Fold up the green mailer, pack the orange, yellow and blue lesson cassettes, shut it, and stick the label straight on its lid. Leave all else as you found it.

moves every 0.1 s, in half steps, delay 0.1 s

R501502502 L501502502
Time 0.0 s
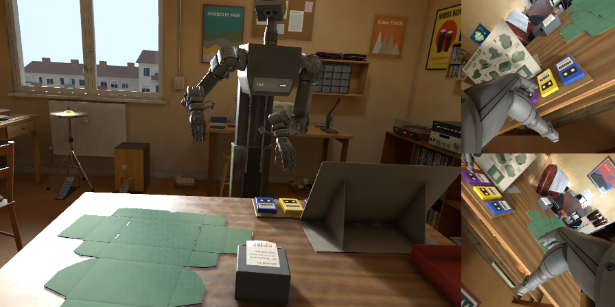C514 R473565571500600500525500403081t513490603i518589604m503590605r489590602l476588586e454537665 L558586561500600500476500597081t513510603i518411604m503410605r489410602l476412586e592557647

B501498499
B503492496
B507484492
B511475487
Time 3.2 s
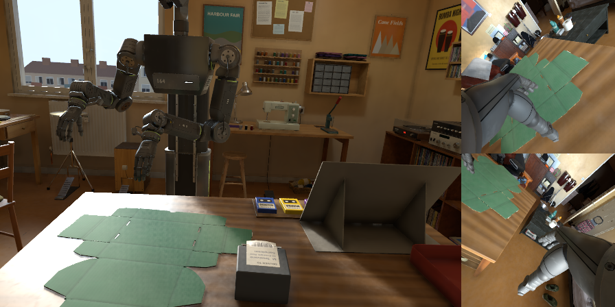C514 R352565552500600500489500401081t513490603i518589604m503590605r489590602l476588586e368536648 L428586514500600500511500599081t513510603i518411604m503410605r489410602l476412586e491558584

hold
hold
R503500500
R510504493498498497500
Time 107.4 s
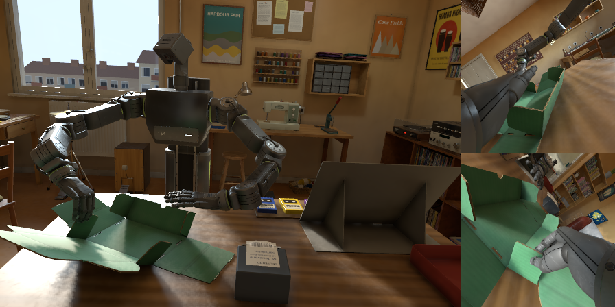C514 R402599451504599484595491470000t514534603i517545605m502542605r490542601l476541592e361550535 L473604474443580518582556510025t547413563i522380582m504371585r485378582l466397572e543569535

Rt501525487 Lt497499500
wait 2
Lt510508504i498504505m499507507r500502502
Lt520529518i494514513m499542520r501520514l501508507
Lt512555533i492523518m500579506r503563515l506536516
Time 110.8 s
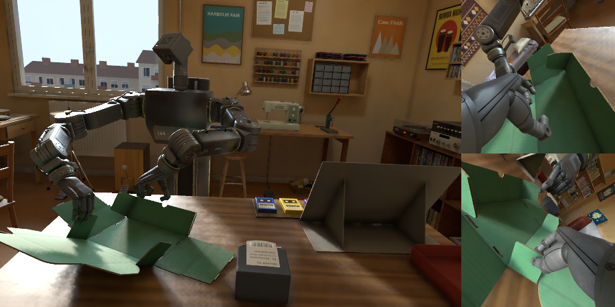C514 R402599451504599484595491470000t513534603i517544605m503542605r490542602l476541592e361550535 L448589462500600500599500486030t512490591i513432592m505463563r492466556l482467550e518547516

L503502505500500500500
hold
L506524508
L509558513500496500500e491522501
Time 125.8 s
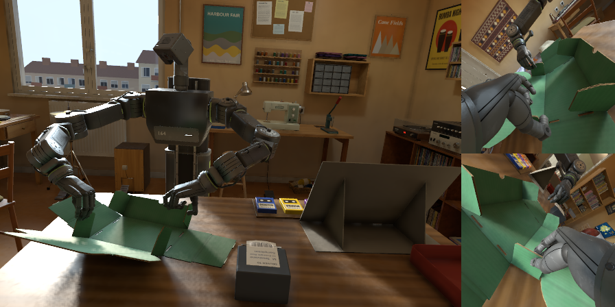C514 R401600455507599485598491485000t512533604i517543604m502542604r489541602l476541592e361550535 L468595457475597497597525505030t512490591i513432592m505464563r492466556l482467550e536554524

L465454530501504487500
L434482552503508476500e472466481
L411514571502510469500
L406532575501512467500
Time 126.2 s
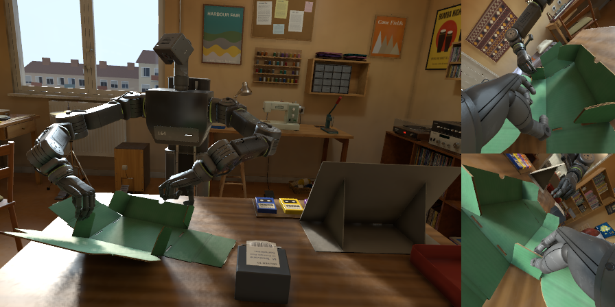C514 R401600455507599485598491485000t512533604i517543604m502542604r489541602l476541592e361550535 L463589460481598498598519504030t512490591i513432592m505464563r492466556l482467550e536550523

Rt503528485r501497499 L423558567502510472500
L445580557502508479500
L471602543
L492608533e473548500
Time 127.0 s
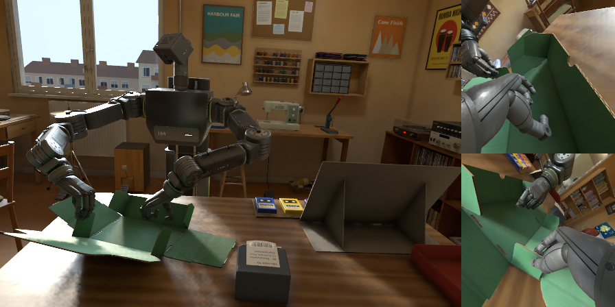C514 R401600455507599485598491485000t512533604i517543604m502542604r489541602l476541592e361550535 L449615477500600501600500497030t512490591i513432592m505464563r492466556l482467550e530557522

R502500506 L509522533
L505508528
L498502528
L493500527500502500500
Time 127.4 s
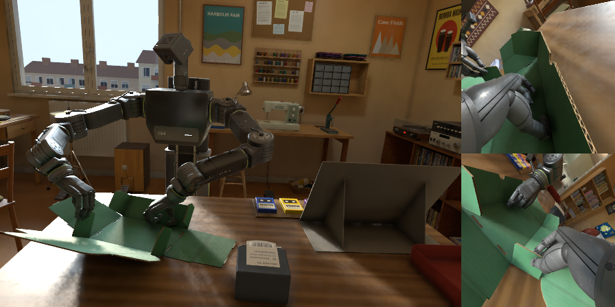C514 R401599455507599485598491485000t512533604i517543604m502542605r489541602l476541592e361550536 L450619481500600500600500497030t512490591i513432592m505464563r492466556l482467550e532558523

R501502504 L488500528
L487500529t501500500
L485500530
Rr501495497 L484502533
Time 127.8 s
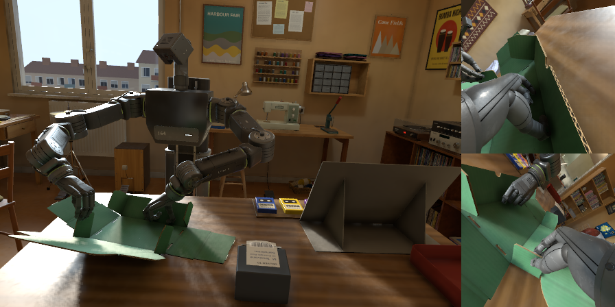C514 R401600455507599485598491485000t512533604i517543604m501542605r489542602l476541592e361550535 L448618486500600500600500496030t512490591i513432592m505464563r492466556l482467550e533558523

R502500506 L485502530t502500500
L487502529
L489502523500502500500
R503500505 L493502517
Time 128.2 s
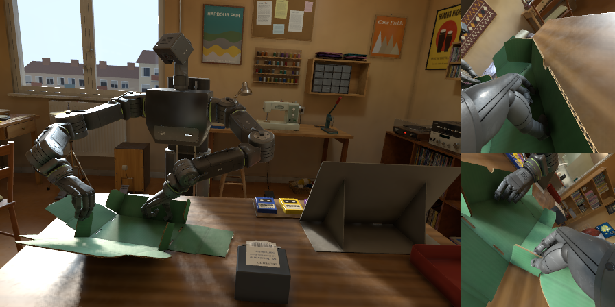C514 R401600455507599485598491485000t511533604i517542604m501542605r489543603l476541592e361550535 L445618491500600500600500496029t512489591i513432592m505464563r492466556l482467550e533558523

R503502505 Lt503501500
R503504505 L500502507
R503506505i499486493m503490495r501494497
L502502503
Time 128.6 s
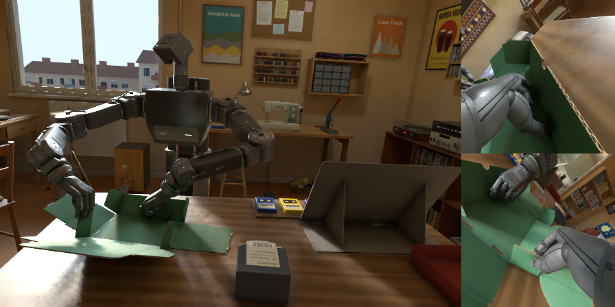C514 R401600455507599485598491485000t511532604i517542603m501543605r489543603l476541592e361550535 L444618492500600500600500495029t512489591i513432592m505464563r492466556l482467550e532558523

L502504496
R501508504 L500506490
L500512490
L501516494
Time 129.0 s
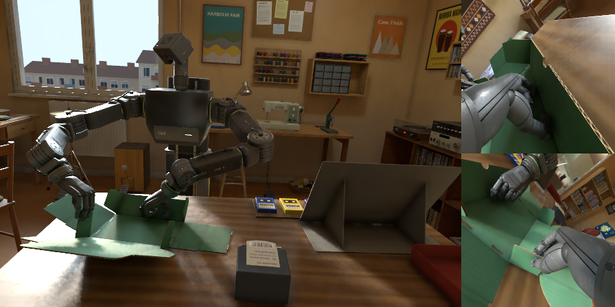C514 R401600455507599485598491485000t511532604i517542604m502543605r488543603l476541592e361550535 L444619491500600500600500495030t514490591i513432592m505464563r492466556l482467550e532558523

R503506505 L502514499
Lt500501500
Lt499501500i499499500
hold
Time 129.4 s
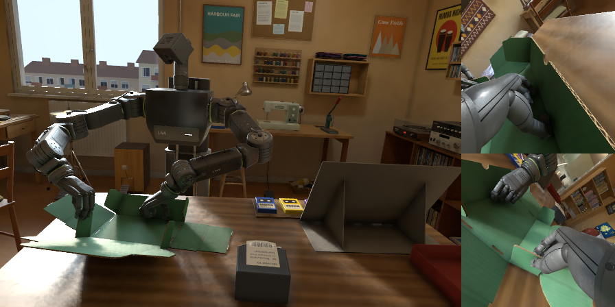C514 R401600455507599485598491485000t511532604i517542604m502543605r488543603l476541592e361550535 L444619491501600500600499495030t514490591i513432591m505464563r492466556l482467550e531559523

Rt505528485 Lt498501500
hold
R503506508
R504506512497500500500
R506504518496500501500 Lt497501501i499498501
R509504526493500500500
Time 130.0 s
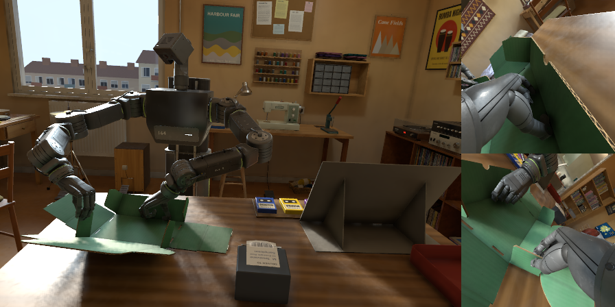C514 R402600456507598484598491485000t511532604i517541604m502542605r488543602l476541592e359551536 L444619491501600500600499495030t514490591i513432591m505464563r492466556l482467550e531558523

R512506533491500501500 Lt497501500
R513508540490498503500
R513512542490498503500 Lt496501500
R514516544491498501500t506529485
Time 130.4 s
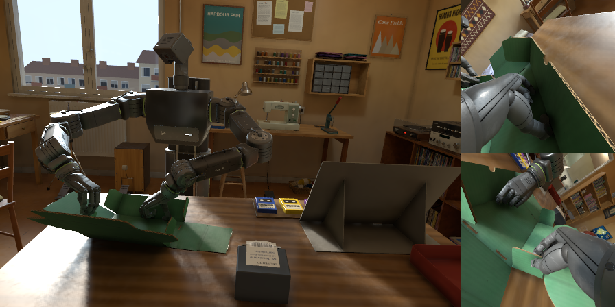C514 R403599461505597477599491486000t511532604i517542604m502542605r488542602l476541592e352551541 L444619491501600500600499496030t514490591i513432591m505464563r492466556l482467550e531559523

R513520542491498501500e470508526 L503512500
R515524541491498501500e475510523
R512526538491498501500e478508521
R510528535493498500500
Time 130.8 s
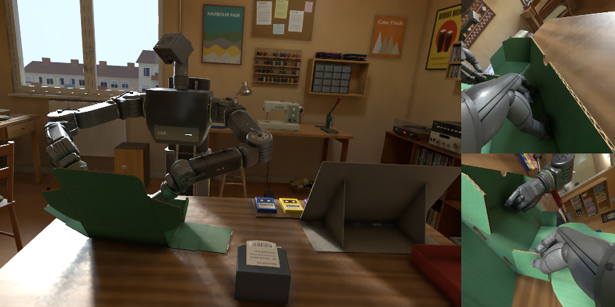C514 R405601467505595470599492488000t511532604i518542604m502542605r489542602l476541592e346551546 L443619491500600500600500496030t513490591i513432591m505464563r492466556l482467550e531559523

R508528531493498500500 Lt496500500
R506528525496498501500t506528485i499484491 Li499498501
R505526521496498501500
R503524515l501499499
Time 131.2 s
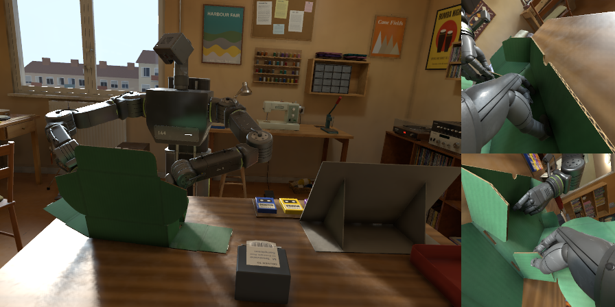C514 R406604471505594465599491490000t511533603i517543604m502542605r489541601l476541592e343552549 L443619491500600500600500496030t513490591i513432591m505464563r492466556l482467550e531559523

R504520512
hold
R501514504503500500500 Li499498501
Rt507528486r501497498l499499500
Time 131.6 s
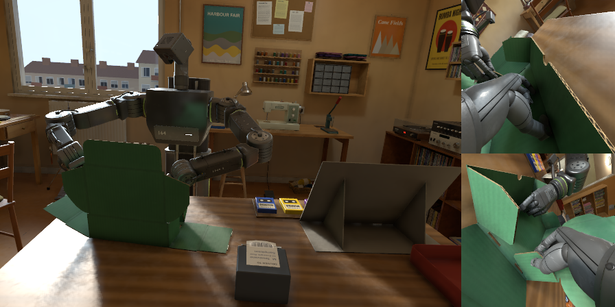C514 R406605473505593464599492491000t511533603i516543605m502542605r489541601l477541591e343553550 L444619491500600500600500496030t513490591i513431591m505464563r492466556l482467550e531559523

hold
hold
hold
L503482498e489488491
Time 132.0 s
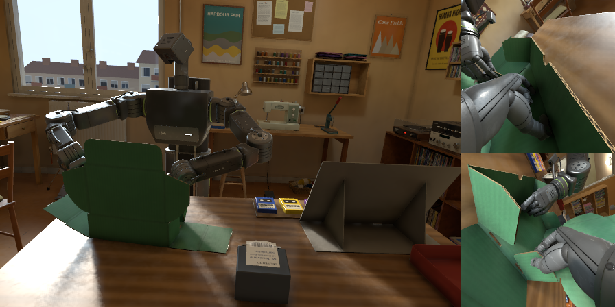C514 R406606473504593464599492491000t512533604i516543605m502542605r489541601l476541592e343553550 L444619491500600500600500496030t513490591i513431591m505464563r492466556l482467550e531559523

L502450496e495472489
Rt506527486r501498499l499499500 L503412493500500503500t499500500e501454487
L504390495t502500500i500501499
L517382490501498512500t503500500
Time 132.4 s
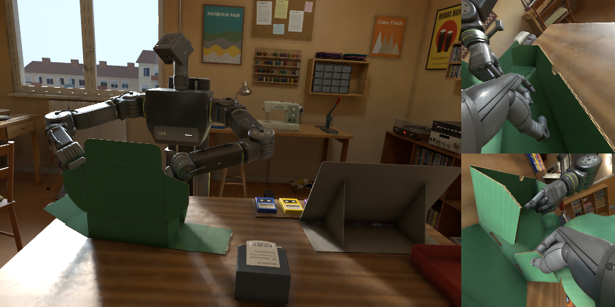C514 R406606472504593465599492491000t512534604i516544605m502542605r489541601l476541592e343553550 L444611490500600500600500496031t510490591i512430592m505464563r492466556l482467550e532555522

L532384487501498522500
L548394485502496533500i500501500
L559402483501496539500
L565410481503496542500
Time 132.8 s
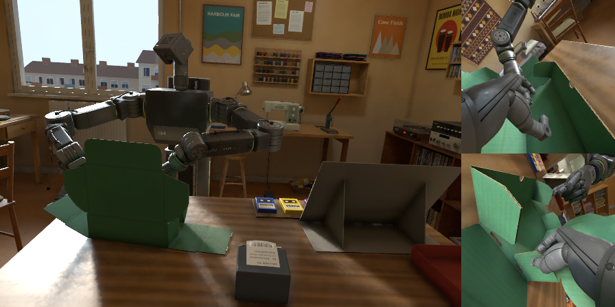C514 R406606473504593465599492491000t512534604i516544605m502542605r489541601l476541592e343553550 L448591488487599500599513497030t513490591i513431591m505464563r492466556l482467550e539549524

L563420482502496540500
L547444486502496530500
hold
Rr500499499
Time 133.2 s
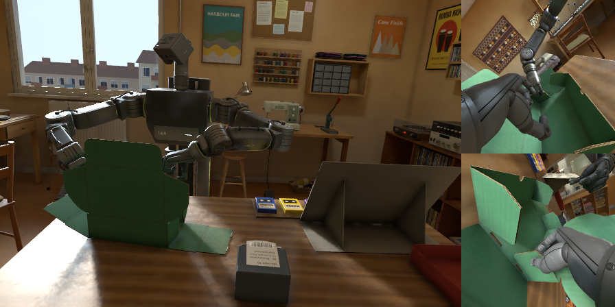C514 R406606473504593465599492491000t512534604i516544605m502542605r489541601l476541592e343553550 L457578485467594500594533500030t513490591i513431591m505464563r492466556l482467550e549550532

hold
hold
Rr501500500
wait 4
Lt503498501i500497501m500500501
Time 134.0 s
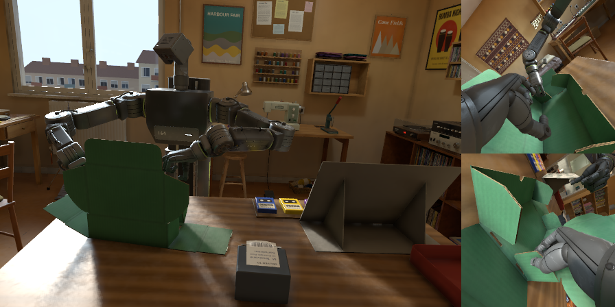C514 R406606473504593465599492491000t512534604i516544605m502542605r490542601l476541592e343553550 L457578484466594500594534500030t513490591i513431591m505464563r492466556l482467550e550550532

L502502499t520488504i501483504m499498514r500502505l500500501
Lt538471500i504465501m498477538r498492530l500499514e487496489
Lt542454490i513455490m499434537r494457545l492480535
Lt529450478i511465485m500411508r490420526l480444529
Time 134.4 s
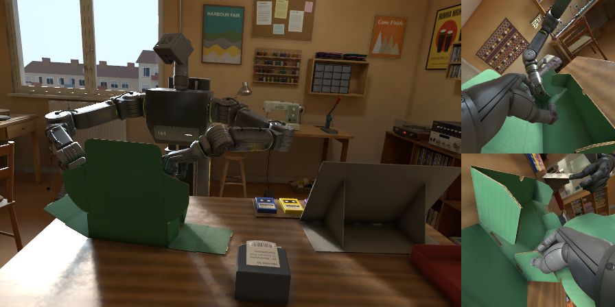C514 R406606473504593465599492491000t512534604i516544605m502542605r490542601l476541592e343553550 L457578484466594500594534500034t549466593i517397593m504442601r490459586l482466566e550550532

Lt510462480i509482487m501429486r491421497l477432505
L502502503t498478488i506493493m501464478r495451481l483450487
Ri500482490r499500500l499498499 Lt496490495i504497496m501488487r498482485l494477483
Lt497496499r499492491l498492492
